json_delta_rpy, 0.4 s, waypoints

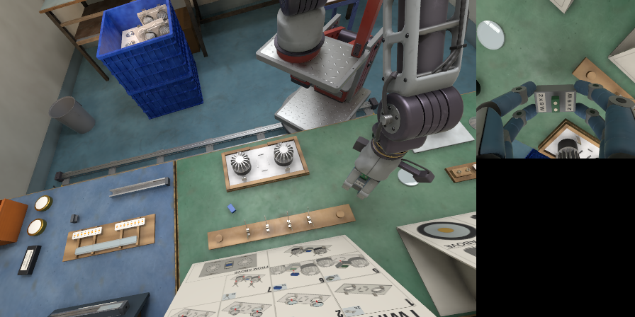R 619 424 102, 0 0 -100, 100 1 0, 51, tips 18 -34 146, 18 34 146, -18 34 147, -18 -34 146. Base. Camera 926 407 655, -25 -43 -87, -66 73 -17

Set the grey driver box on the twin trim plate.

{"arm": {"position": {"x": 37.3, "y": -114.3, "z": 0.1}, "rotation": {"roll": -0.3, "pitch": 0.4, "yaw": 24.7}, "grip": 0.29, "thumb": {"thumb_x": 0.0, "thumb_y": 5.4, "thumb_z": -1.1}, "index": {"index_x": 0.0, "index_y": -8.0, "index_z": -1.4}, "middle": {"middle_x": 0.0, "middle_y": -8.5, "middle_z": -1.5}, "ring": {"ring_x": 0.0, "ring_y": 8.4, "ring_z": -1.4}}, "base": {"forward": -0.1, "left": 0.1, "turn_left": 0.0}}
